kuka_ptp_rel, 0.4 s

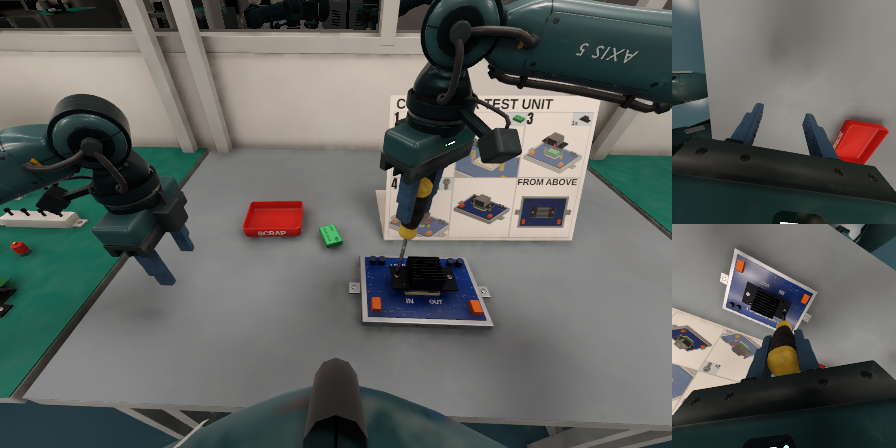R joints 109 35 -90 107 -72 96 -143, 407 -110 1005, 0 0 -100, -59 81 0, 29. L joints 79 61 -70 121 -89 101 -34, 384 250 918, 0 -1 -100, 100 -4 0, 56. Torso joints 316. Base. Head 0 43. Camera 113 0 1249, 73 0 -68, 0 -100 0

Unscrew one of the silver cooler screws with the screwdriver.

R: PTP_REL {A1 4.16, A2 -0.43, A3 -4.25, A4 -0.70, A5 2.89, A6 -2.49, A7 40.82}
R: GRIP(0.0)
L: PTP_REL {A1 0.13, A2 -0.03, A3 0.07, A4 -0.05, A5 0.14, A6 0.14, A7 0.01}
SET_torso({t1 -1.1})
